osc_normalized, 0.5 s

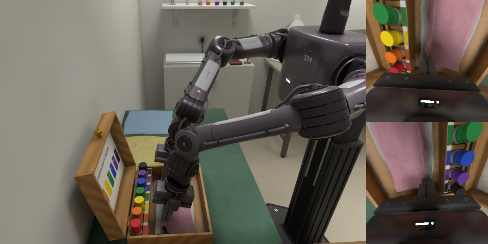R 611 35 52, 25 -4 -97, 96 -15 25, 2. L 637 214 53, 26 -4 -97, -95 15 -26, 2. Base. Camera 697 733 681, -18 -85 -50, -98 21 1

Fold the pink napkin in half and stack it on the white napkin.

[0.068, -0.006, -0.091, 0.000, 0.000, 0.000, 1.00, 0.066, -0.012, -0.092, 0.000, 0.000, 0.000, 0.99, 0.000, 0.000, 0.000]
